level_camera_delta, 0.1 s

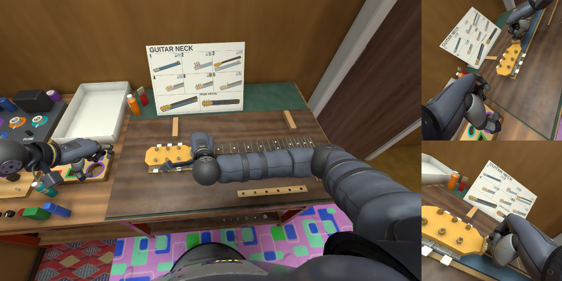R -57 557 367, -13 93 33, -6 -34 94, 0, tips 22 44 80, 17 48 125, 6 43 75, -10 40 67, -23 39 60. L -340 498 264, 0 100 0, -51 0 -86, 37, tips 15 -11 112, 15 -82 113, 7 -43 74, -10 -40 66, -22 -39 59. Base. Head -9 54. Camera 1493, 0 81 59, 100 0 0

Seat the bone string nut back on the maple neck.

R500515500498500499500t500500500i500501500m500500501r500500500l500499501 L499501502500500500499t500500500i500501499m500500499r500500500l500499500 B500500500
